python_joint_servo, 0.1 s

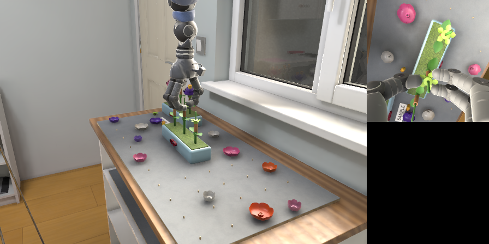R joints 105 26 -119 107 -65 7 -25, 723 -91 160, -1 0 -100, -97 -24 1, 16, tips 0 -22 159, 15 17 160, -15 17 160. Torso joints 797. Base. Camera 262 -943 469, 44 83 -35, 88 -47 0
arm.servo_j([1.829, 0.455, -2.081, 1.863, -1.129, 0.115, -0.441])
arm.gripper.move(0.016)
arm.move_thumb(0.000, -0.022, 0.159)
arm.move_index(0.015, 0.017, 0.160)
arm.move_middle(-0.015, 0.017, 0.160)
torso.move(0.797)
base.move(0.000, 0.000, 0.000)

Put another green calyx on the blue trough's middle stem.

arm.gripper.move(0.012)
arm.move_thumb(0.000, -0.020, 0.159)
arm.move_index(0.015, 0.014, 0.159)
arm.move_middle(-0.015, 0.014, 0.159)
